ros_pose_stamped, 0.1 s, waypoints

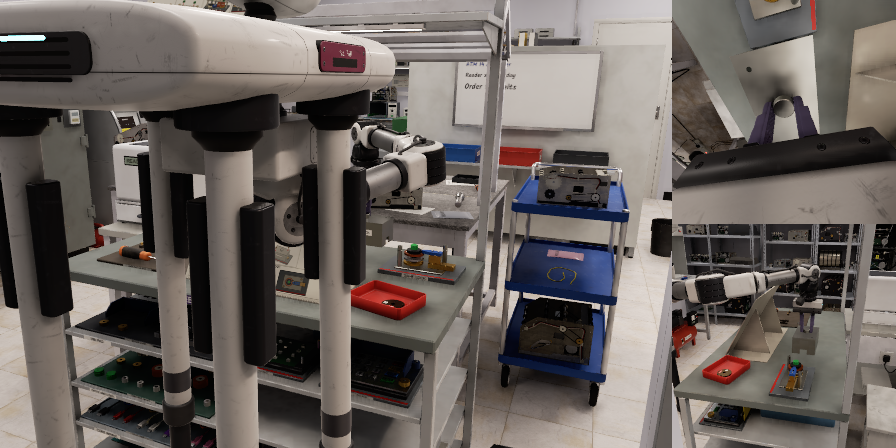R 829 68 144, 0 0 -100, -100 2 0, 27. Base. Camera -632 -476 514, 89 38 -25, 40 -92 1
pose: {position: {x: 0.8289, y: 0.0677, z: 0.1435}, orientation: {x: 0.699, y: -0.715, z: 0.003, w: 0.001}}
gripper: {position: 0.0271}
base: {forward: 0.0000, left: 0.0000, turn_left: 0.000}

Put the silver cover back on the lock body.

pose: {position: {x: 0.8246, y: 0.0178, z: 0.1775}, orientation: {x: 0.702, y: -0.712, z: -0.001, w: 0.000}}
gripper: {position: 0.0000}
base: {forward: 0.0000, left: -0.0003, turn_left: 0.000}
